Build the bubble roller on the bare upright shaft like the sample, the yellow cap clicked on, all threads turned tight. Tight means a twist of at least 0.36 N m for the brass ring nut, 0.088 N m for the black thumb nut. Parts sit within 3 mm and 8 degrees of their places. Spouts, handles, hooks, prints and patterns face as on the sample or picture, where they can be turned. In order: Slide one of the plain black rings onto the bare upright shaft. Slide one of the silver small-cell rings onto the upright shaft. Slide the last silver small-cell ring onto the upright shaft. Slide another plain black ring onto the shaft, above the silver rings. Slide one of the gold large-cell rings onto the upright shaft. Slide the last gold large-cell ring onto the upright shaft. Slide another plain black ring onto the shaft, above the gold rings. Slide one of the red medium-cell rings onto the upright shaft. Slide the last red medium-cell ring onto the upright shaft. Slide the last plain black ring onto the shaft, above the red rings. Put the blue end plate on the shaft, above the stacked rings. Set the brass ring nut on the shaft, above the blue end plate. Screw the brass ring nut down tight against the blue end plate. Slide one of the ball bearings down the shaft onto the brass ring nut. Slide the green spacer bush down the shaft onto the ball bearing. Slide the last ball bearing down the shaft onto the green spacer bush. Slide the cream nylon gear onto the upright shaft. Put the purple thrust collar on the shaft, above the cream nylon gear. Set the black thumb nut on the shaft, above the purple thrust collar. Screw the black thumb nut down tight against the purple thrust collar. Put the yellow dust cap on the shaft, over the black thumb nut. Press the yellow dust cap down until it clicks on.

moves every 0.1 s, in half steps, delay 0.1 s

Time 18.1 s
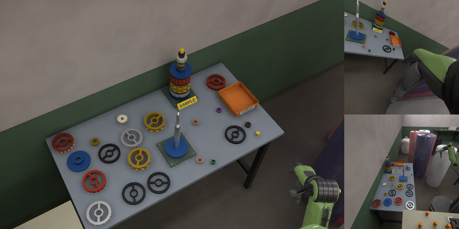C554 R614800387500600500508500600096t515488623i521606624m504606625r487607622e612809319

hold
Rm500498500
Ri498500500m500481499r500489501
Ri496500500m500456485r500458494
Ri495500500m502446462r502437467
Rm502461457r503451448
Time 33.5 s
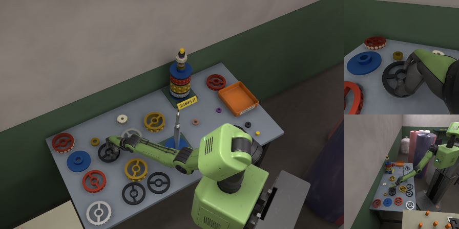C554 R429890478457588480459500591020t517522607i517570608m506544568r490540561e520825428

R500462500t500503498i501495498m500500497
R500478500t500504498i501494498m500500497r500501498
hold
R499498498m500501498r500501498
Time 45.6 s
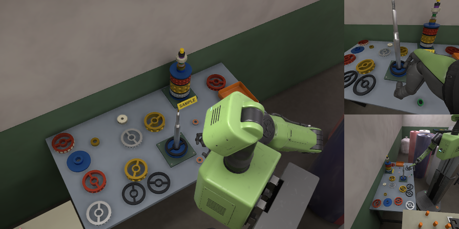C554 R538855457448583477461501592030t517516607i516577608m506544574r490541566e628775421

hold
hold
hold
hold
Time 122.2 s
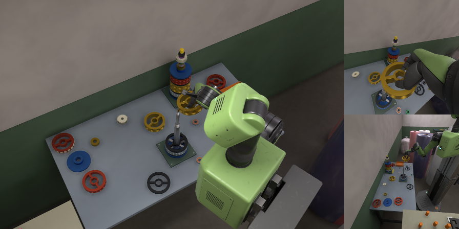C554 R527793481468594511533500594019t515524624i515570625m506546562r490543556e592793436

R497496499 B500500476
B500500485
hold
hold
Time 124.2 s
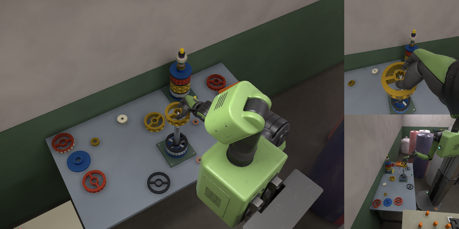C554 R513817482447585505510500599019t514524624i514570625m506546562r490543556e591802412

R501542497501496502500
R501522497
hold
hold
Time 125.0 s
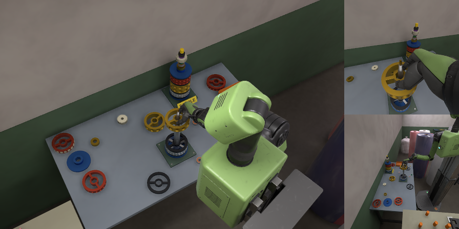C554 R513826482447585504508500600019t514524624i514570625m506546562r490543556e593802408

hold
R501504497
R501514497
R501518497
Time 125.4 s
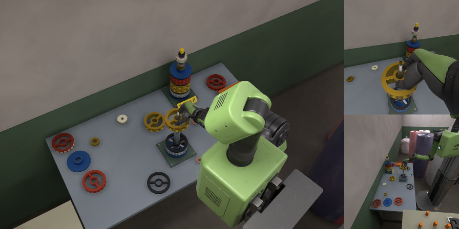C554 R513827482447585504508500600019t514524624i514570625m506546562r490543556e593802408

R502518499
R502520499501498502500
R501524497
R501522497
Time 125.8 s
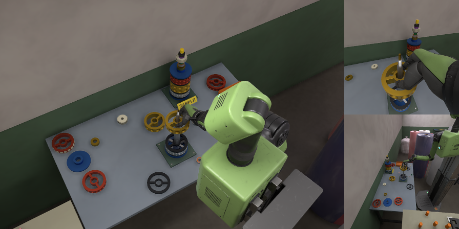C554 R513832482446584504507500600019t514524624i514570625m506546562r490543556e593802407

R501518497
R499516498
R499516498
R500518500501500502500
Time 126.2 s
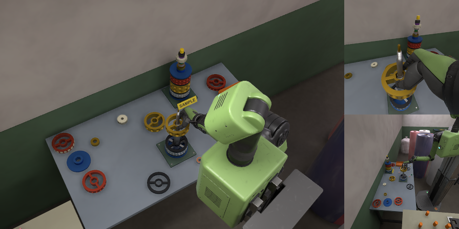C554 R514837482446584503506501600019t514524624i514570625m506546562r490543556e593802405

R502526499
R501536497501500502500
R502546499501498502500
R502560499
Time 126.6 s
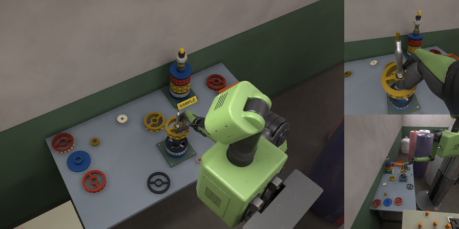C554 R514843482445584503506501600019t514524624i514570625m506546562r490543556e593803404

R500570500
R500570500500498500500
R502564499
R502550499
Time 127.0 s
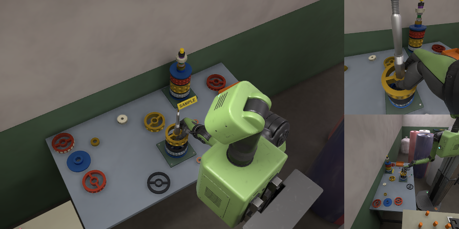C554 R513858482445583501504501600019t513524624i514570625m506546562r490543556e589803404

R500536500500500500500
R500524500
R502518499
R502508499
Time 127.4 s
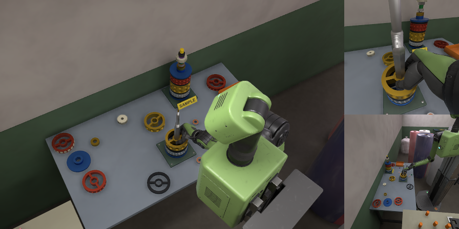C554 R514868482444583501503501600019t513524624i514570625m506546562r490543556e586804404

hold
R499496498
hold
R499498498t504516496i503484496
Rt501505499i501494499
R500498500t500499500i500501500
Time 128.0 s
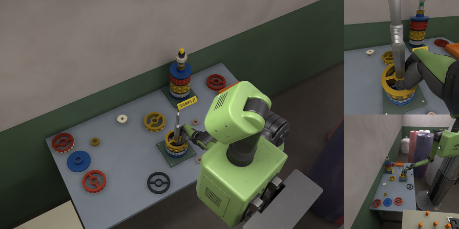C554 R514870482444583501503501600019t514524624i515571625m506546562r490543556e585804405

Rt500498500i500502500
Rt500497500i500503500
R501502497500500500500t500497500i500504500
Rt501494500i500505500m500499505r500499504
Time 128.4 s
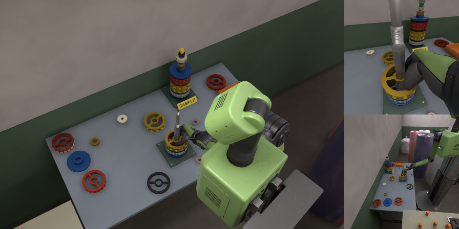C554 R513869482444583501503501600024t513521625i515574625m506546562r490543556e585804405

Ri500503500m500499506r500498506
Rt501497500m500500506r500498507
Rm500500506r500499505
R500496500m500499505r500500503
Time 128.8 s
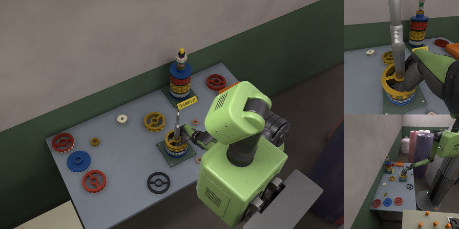C554 R514870482444583501503501600030t514516625i515577625m507545569r490540563e585804405

R502484499m500499504r500500502
R508470499
R525466498500502500500
R543468496500504500500
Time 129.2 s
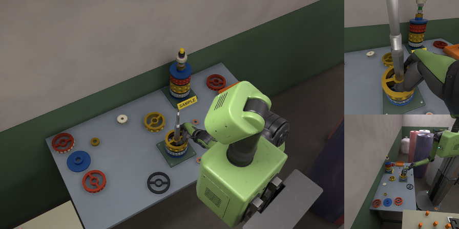C554 R515865482444583502504501600030t515516625i515577625m506544574r490540566e587804404

R559472493500504500500
R568476483502502499500
R558468459503496501500
R542456435503492501500
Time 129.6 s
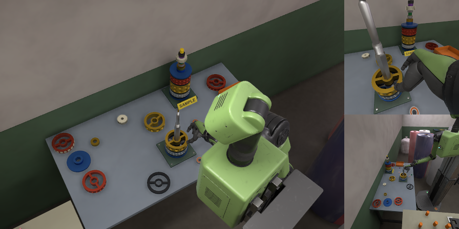C554 R528859479445583503506500600030t515516625i515577625m506544574r490540566e601800402

R534450425501490502500
R530450425501488502500
R523460437500490500500
R518472454498492501500
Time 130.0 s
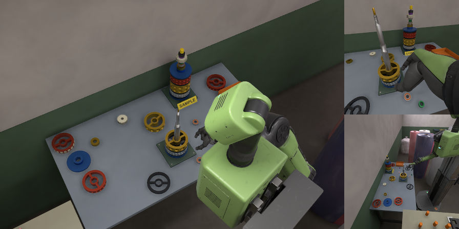C554 R535848463444583499498499600030t515516625i515577625m506544574r490540566e617792394

R511484475
hold
hold
hold
hold
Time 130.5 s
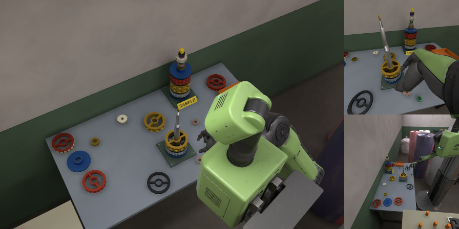C554 R537845459444582497495500600030t515516625i515577625m506544574r490540566e623788391

hold
R502502499
hold
R500502500
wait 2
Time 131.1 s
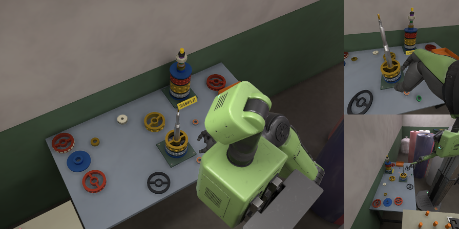C554 R537846459444582497495500600030t515516625i515577625m506544574r490540566e623788391

hold
B500500505
B500500516
B500500528
B500500539
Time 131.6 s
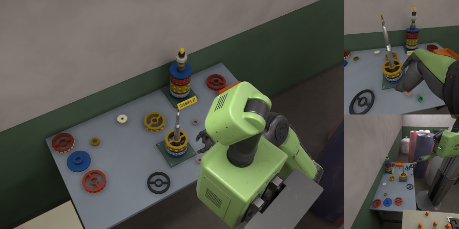C554 R534846458444582496492500600030t515516625i515577625m506544574r490540566e622788393

R497500499 B500500549
R497500499 B500500557
B500500564
B500500569
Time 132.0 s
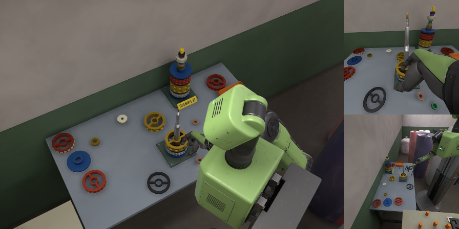C554 R518846454445582487477500597030t515516625i515577625m506544574r490540566e616788402

B500500574
B500500577
B500500578
R497500499 B500500576
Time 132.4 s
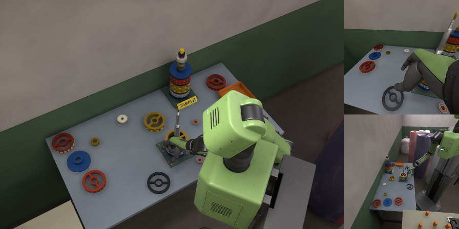C554 R497846444449582475455500590030t515516625i515577625m506544574r490540566e604788415

B500500575
B500500571
B500500565
B500500557
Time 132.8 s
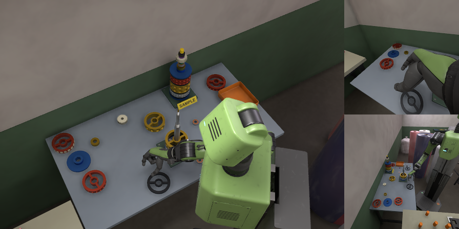C554 R478846429456583464437500577030t515516625i515577625m506544574r490540566e589789425

B500500548
R503498501 B500500539
B500500528
B500500517
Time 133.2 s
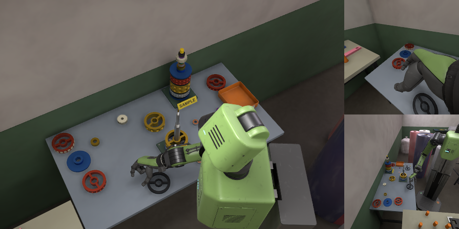C554 R469846418462583459427500568030t515516625i515577625m506544574r490540566e578788430

R501500502
hold
hold
hold
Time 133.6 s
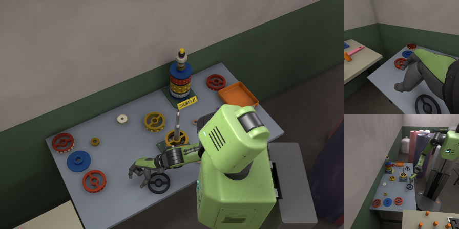C554 R468846417462582458425500566030t515516625i515577625m506544574r490540566e575788431

hold
R496496527500502500500
R491490556500504500500
R489486582502506499500
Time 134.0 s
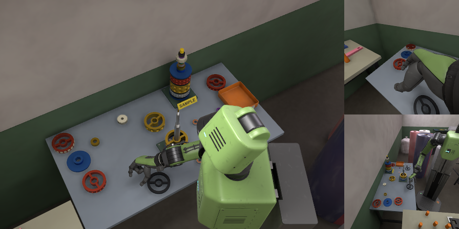C554 R467845421462583458426500567030t515516625i515577625m506544574r490540566e575787433

R486484596501506497500
R484480602501508497500
R484478602501508497500
R482478599501508497500
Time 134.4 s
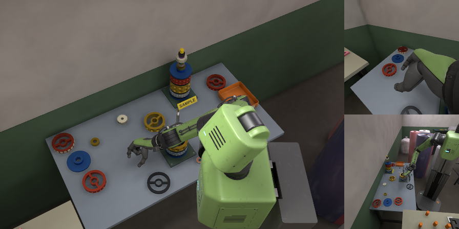C554 R465841442461583460429501571030t515516625i515577625m506544574r490540566e569775455

R483478601503508497500
R484478602503508497500
R484480602501508497500
R489484601501510497500
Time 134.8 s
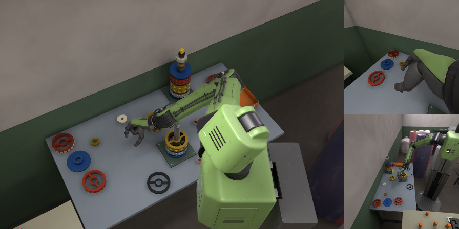C554 R461836465462585463433502574030t515516625i515577625m506544574r490540566e558757472

R495488603499510498500
R505496604499510498500
R519502601497512497500
R536512594497514497500
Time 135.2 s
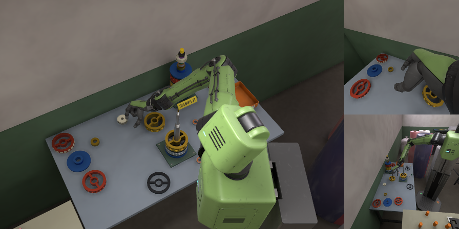C554 R461835488461585465439504579030t515516625i515577625m506544574r490540566e551746478

R550520587497516497500
R564528578494516496500
R575530566494516496500
R581530559494518494500
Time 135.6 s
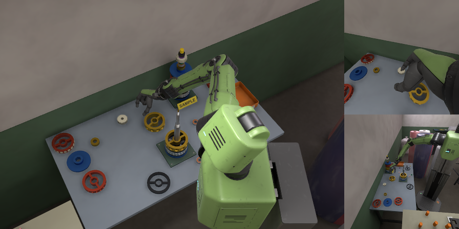C554 R473839506459585466449509585030t515516625i515577625m506544574r490540566e551745478

R581528553496518493500
R572522543496516493500
R553514531498512494500
R528508516
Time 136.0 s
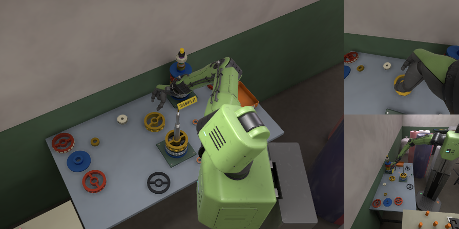C554 R489845517459585468460515590030t515516625i515577625m506544574r490540566e555747477

hold
R500500500500500500500
hold
hold
R499506498e500508500
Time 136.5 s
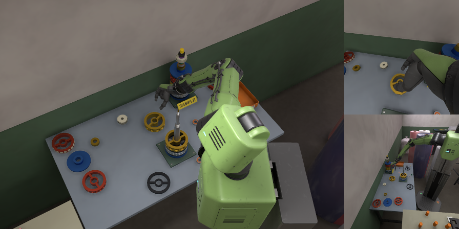C554 R492845518459586469461515591030t515516625i515577625m506544574r490540566e556747476

R499518498e500520500
R498532501e500534500
R498544501e501546497
R498554501e504556494
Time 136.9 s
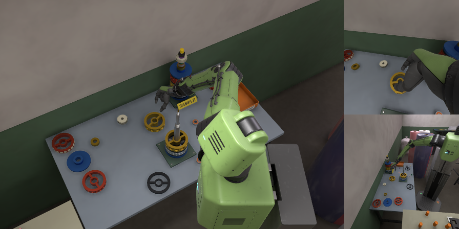C554 R492851518459586469461515591030t515516625i515577625m506544574r490540566e556751476

R500556500e506558494
R499550503e503552497
R498548501e501548497
R498544501e500544500
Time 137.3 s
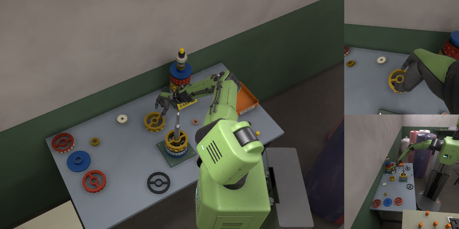C554 R492862518458586470462514591030t515516625i515577625m506544574r490540566e557763476

R498544501e500542500
R496546501e501546497
R498548501e501548497
R499546503e500546500
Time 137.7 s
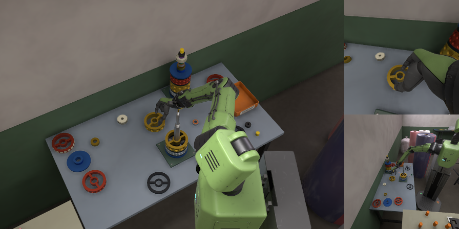C554 R492872518458586469461514591030t515516625i515577625m506544574r490540566e557773476

R499542503e499540503
R498532501e494528506
R498520501e496516506
hold
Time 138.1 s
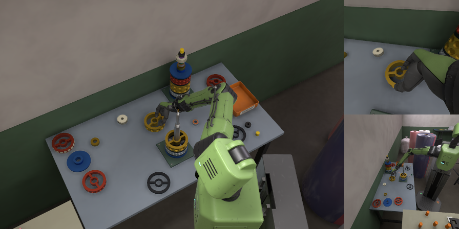C554 R492880518459586469461515591030t515516625i515577625m506544574r490540566e556782476

hold
hold
hold
hold
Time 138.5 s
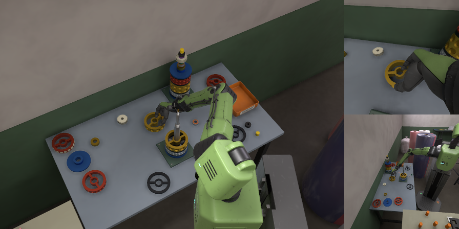C554 R492880518459586469461515591030t515516625i515577625m506544574r490540566e556782477

R491502510506498506500
R482504521512498511500
R480510523515498512500
R484520520514500510500
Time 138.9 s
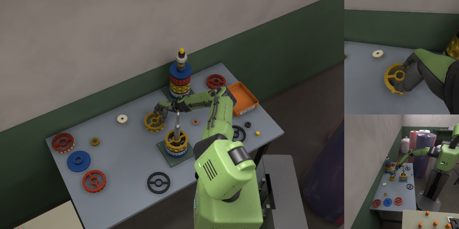C554 R489881521455585473460508591030t515516625i515577625m506544574r490540566e556786475

R489526512511506507500
R495526504506510504500
R500522500503510501500
R501520497502510499500
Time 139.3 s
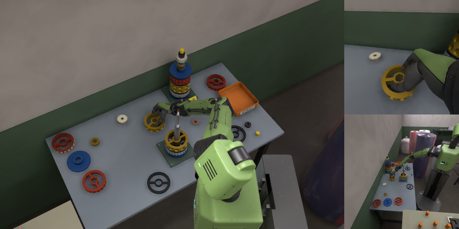C554 R487886524450585480463500593030t515516625i515577625m506544574r490540566e555797470

R500516500500510500500
R500512500500508500500
R500508500
hold
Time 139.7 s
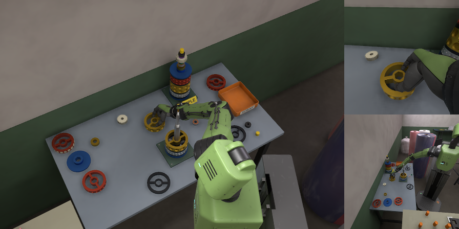C554 R487889524450585484469500595030t515516625i515577625m506544574r490540566e555800468

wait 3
R499500498i501501500
hold
hold
R500498500
Ri499500500
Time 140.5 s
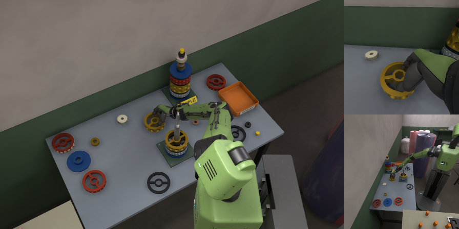C554 R487890524450585484469500595030t515516625i516578625m506544574r490540566e555801468

hold
Rt501509500i500492500
Rt500512500i500488500
Rt500512500i500489500
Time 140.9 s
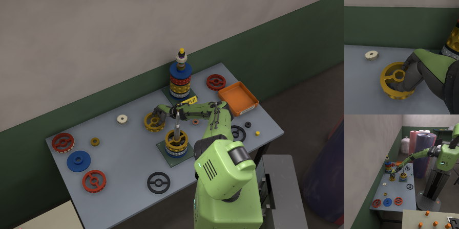C554 R487890524450585484469500595027t515518625i515576625m506544574r490540566e555801468

Rt500504499i500497499
Rt501511497i502489497m500500497r500500498
Rt502519494i503482494r500500497
R500496500500498500500t502520494i503481494m500500497r500500497
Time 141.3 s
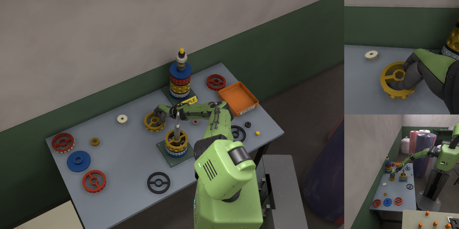C554 R487890524450585484469500595019t515523624i515570625m507544572r490540565e555801468

R498486501500494500500t502522494i503479494m500500497r500500497
R498476501500488500500m500500497r500500497
R498470501500484500500m500500497r500500497
R499460503500478500500m500500497r500500497
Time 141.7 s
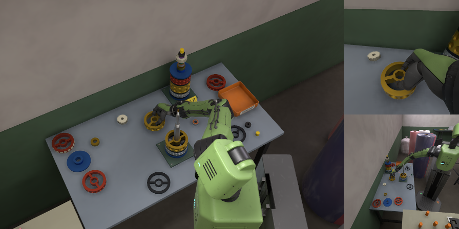C554 R487887524451585481463500593018t514524624i516570625m507544568r490540561e555798469

R499452503500472500500
R492452490498468501500m500500497r500501498
R480456467496466499500
R470462443495464497500
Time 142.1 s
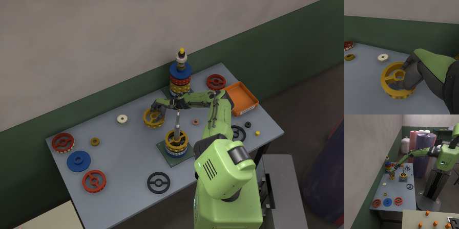C554 R486877522456585470444501583018t514524624i516570625m507544565r490541558e554790474

R463468426493462498500t504522494m500501498r500501499
R457470417492462496500
R456470413494464496500
R460470418495466497500r499501499
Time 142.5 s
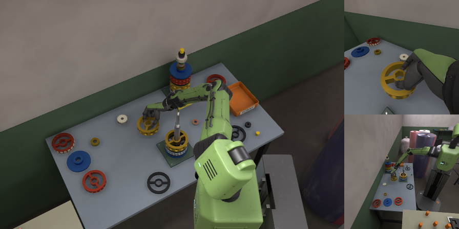C554 R478871505469584455423506564018t515524624i516570625m507545563r490542557e551780478

R469474432495472497500
R481484456495482497500
R492492482497492499500
hold
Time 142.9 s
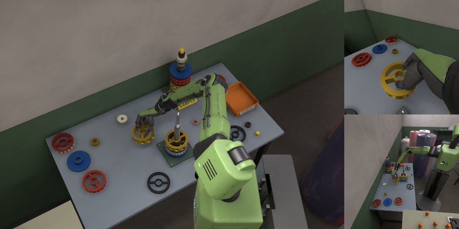C554 R472867492480583448413510549018t515524624i516570625m507545563r489543556e546773481

hold
hold
R501494497
R499484498e500488500
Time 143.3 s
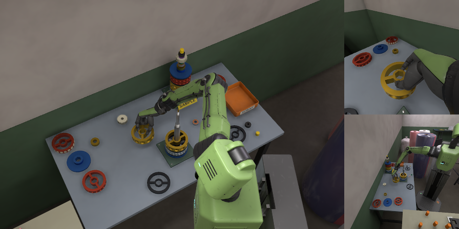C554 R472866492480583448413510549018t515524624i516570625m507545563r489543556e546773481

R500472500e500474500
R500460500e498462501
R502448499e496454501
R502440499e492448503
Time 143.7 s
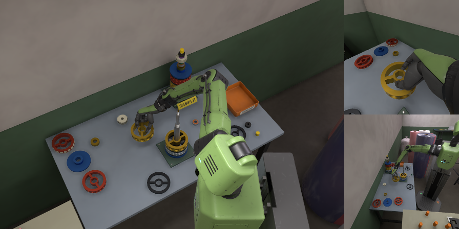C554 R472860492480583448413510549018t515524624i516570625m507545563r489543556e546767481

R502442499t505522494e494450502
R503450497e498456501
R503452497e500458500
R503450497e500456500
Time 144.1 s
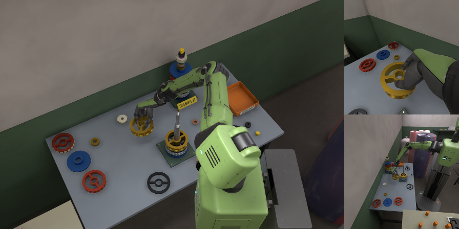C554 R472849492480582447413510548018t516524624i516570625m507545563r489543556e545756481

R503448497e498456501
R503448497e498456501
R503450497e500456500
R503452497e500458500
